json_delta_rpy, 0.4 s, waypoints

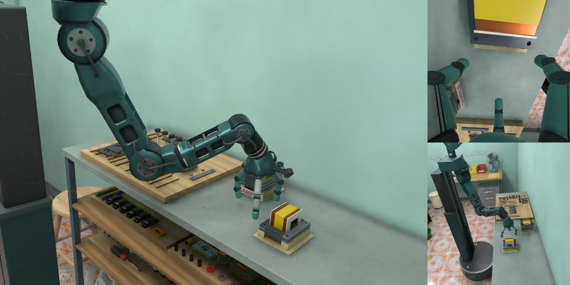R 483 -223 75, 0 0 -100, -95 30 0, 122, tips 0 -67 151, 68 39 152, -53 31 153. Base. Camera -314 -943 665, 61 71 -36, 77 -64 5

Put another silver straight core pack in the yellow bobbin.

{"arm": {"position": {"x": -6.3, "y": 133.5, "z": 13.5}, "rotation": {"roll": 0.2, "pitch": 0.2, "yaw": 28.2}, "grip": 0.98, "thumb": {"thumb_x": 0.0, "thumb_y": -12.9, "thumb_z": 1.4}, "index": {"index_x": 1.9, "index_y": 0.8, "index_z": 0.4}, "middle": {"middle_x": -16.0, "middle_y": 9.0, "middle_z": 0.0}}}
